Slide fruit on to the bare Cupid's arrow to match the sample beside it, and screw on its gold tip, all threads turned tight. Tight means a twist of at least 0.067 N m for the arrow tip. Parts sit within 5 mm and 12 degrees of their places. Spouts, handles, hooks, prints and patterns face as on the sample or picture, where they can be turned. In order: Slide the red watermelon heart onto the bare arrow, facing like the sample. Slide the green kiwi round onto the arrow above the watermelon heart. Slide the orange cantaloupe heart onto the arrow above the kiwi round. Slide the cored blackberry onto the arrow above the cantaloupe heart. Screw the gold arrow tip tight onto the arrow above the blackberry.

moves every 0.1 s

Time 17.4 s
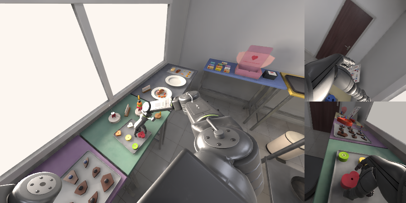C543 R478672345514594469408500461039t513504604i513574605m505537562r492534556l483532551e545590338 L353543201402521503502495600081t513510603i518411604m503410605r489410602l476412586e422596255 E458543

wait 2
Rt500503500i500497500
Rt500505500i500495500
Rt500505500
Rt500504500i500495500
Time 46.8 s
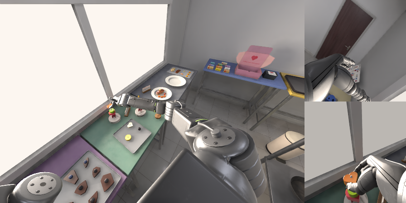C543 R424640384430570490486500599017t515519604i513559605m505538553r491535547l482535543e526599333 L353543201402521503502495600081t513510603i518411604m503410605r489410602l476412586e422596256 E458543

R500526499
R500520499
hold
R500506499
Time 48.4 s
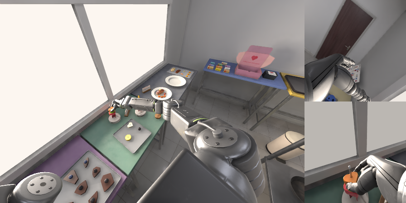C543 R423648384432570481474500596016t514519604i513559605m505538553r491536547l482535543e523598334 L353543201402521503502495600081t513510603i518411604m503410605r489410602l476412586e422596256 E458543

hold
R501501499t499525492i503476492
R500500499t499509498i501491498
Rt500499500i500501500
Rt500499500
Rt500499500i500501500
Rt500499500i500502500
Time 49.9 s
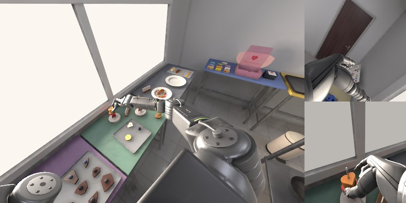C543 R427645384432571482474500597033t513508604i513570605m505536562r492533553l482533547e528597335 L353543201402521503502495600081t513510603i518411604m503410605r489410602l476412586e422596255 E458543

R537500484500506500500r500500502l500500501
R544509475500508500500l500500501e548516488
R549515469500509501500l500500501e552519482
R552518467500510501500l500500501e552518478
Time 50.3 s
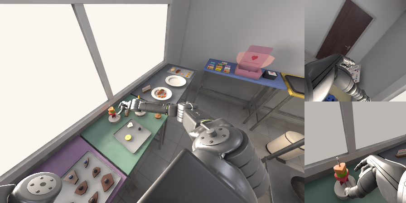C543 R441647377431571487482500598033t513508604i513570605m505536562r492533555l482533549e544602331 L353543201402521503502495600081t513510603i518411604m503410605r489410602l476412586e422596255 E458543

R553518466500511500500e550517475
R553518466500511500500l501500501e548514473
R553519466500511500500e545510472
R553520466500511500500e543506471
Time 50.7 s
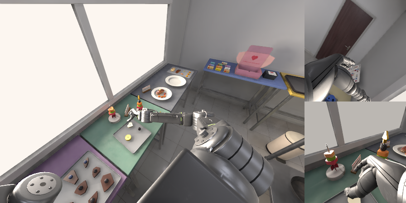C543 R459653367429571497496500600033t513508604i513570605m505536562r492533555l482533550e561607322 L353543201402521503502495600081t513510603i518411604m503410605r489410602l476412586e422596255 E458543

R551519467500511500500e540503472
R548518468500510500500e536501473
R541516473500508500500
R531512479500506500500
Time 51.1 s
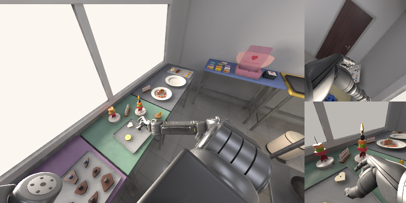C543 R475660356430571505508500600033t513508604i513570605m505536562r492533555l482533550e574607313 L353543201402521503502495600081t513510603i518411604m503410605r489410602l476412586e422596256 E458543

R519508487500504500500
R509504493
hold
R501500498
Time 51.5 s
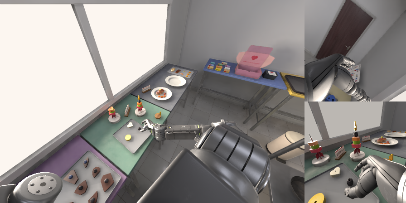C543 R480662353430571508511500599033t513508604i513570605m505536562r492533555l482533550e577607310 L353543201402521503502495600081t513510603i518411604m503410605r489410602l476412586e422597256 E458543

hold
hold
hold
R494507504t500504500i500497500
R489514509t500506500i500495500
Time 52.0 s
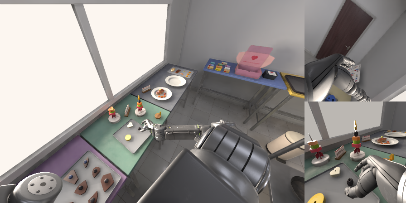C543 R480662354430571508511500599031t513509604i513569605m505536562r492533555l482533550e577607310 L353543201402521503502495600081t513510603i518411604m503410605r489410602l476412586e422597256 E458543

R487519511i500495500
R490520508t500505500i500495500
R495519504
R498516501t500507499i501493499
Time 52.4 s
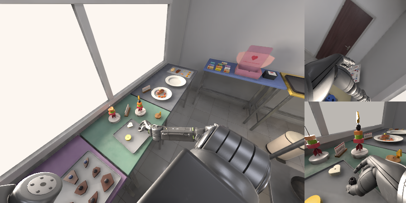C543 R476670357430571508511500599021t513516604i513563605m505536562r492533555l482533550e572613308 L353543201402521503502495600081t513510603i518411604m503410605r489410602l476412586e422596255 E458543

R500511500t499500500i500499500
Rt500505499i500494499
Rt499499501i499502501
Rt500499501
hold
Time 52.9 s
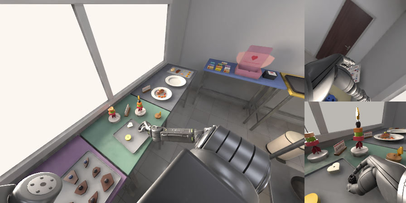C543 R476672357430571508511500599019t513517604i513562606m505536562r492533555l482533550e570614307 L353543201402521503502495600081t513510603i518411604m503410605r489410602l476412586e422596256 E458543

Rt500502500i500497500
Rt500505500i500494500
Rt500505500i500494500
Rt500505500i500494500
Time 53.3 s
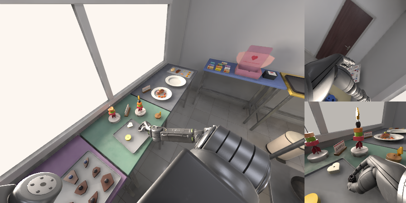C543 R476672357430571508511500599012t513522604i513556606m505536562r492533555l482533550e570614307 L353543201402521503502495600081t513510603i518411604m503410605r489410602l476412586e422596256 E458543

Rt500504500i501493500
Rt500504500i501493500
Rt500502500i500496499
Rt501507498i501493497m500500498r500501498l500500499
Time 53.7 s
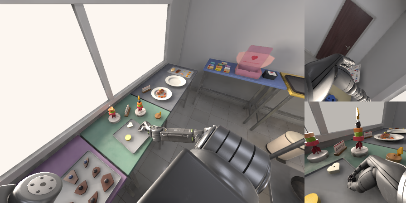C543 R476672357430571508511500599009t513522605i513552606m505536562r492534555l482533550e570614307 L353543201402521503502495600081t513510603i518411604m503410605r489410602l476412586e422597256 E458543

R500498499t501508497i501493497m500500497r500500497l500500498e499498504
R499489499t500511497i501491497e502494507
R497479501t500510498i501491498m500500497r500500498l501500498e503490511
R490471505t500509498r500500498l501500498e498490514
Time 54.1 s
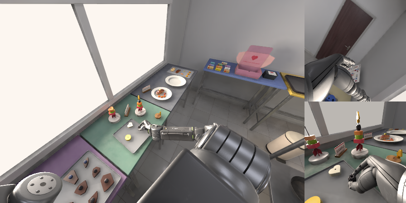C543 R475668358430571508511500599008t512524604i513552606m505537558r492534552l482533547e571613309 L353543201402521503502495600081t513510603i518411604m503410605r489410602l476412586e422596256 E458543

R481468511m500500497r500500498e490492517
R470466517t501508498r500500498l500500498e479496520
R461465522e469499522
R455464525m500501498r500501498l500501499e462500523
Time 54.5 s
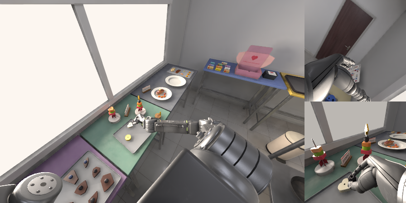C543 R465657364430571508511500599008t512524604i513552606m505537556r492534550l482533545e565611316 L353543201402521503502495600081t513510603i518411604m503410605r489410602l476412586e422597256 E458543

R454463527e459499523
R454462527e456498522
R455462527e454496520
R454462526e452493519
